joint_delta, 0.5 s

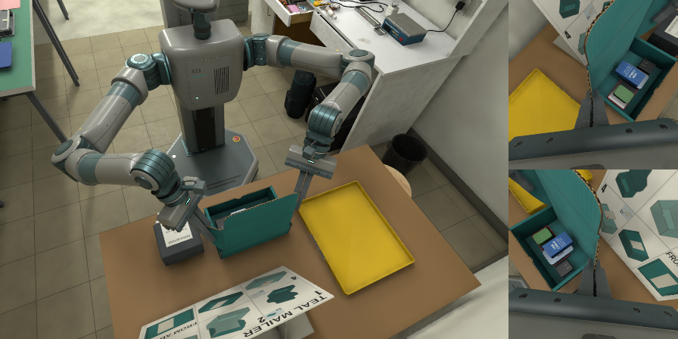R joints 92 38 -62 85 -94 90 2, 747 -208 145, 36 32 -88, 69 -73 1, 2. L joints 110 26 -94 83 -80 69 14, 749 52 145, 36 -33 -88, -69 -72 -1, 2. Torso joints 473. Base. Camera 1052 -267 897, -50 28 -82, 39 92 7

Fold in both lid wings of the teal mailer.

R515490467600393525832498 L549462443567402513859498 B500500500
